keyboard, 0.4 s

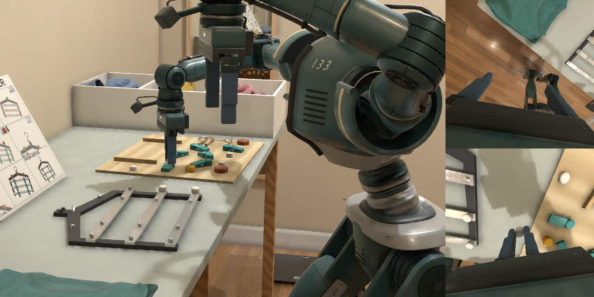R -125 489 1809, 0 100 0, -29 0 96, 18. L 0 210 1069, 0 100 0, -20 0 98, 110. Base. Camera 556, 0 25 97, 100 -2 0

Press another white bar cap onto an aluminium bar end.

R> a58 r2 s72 x9
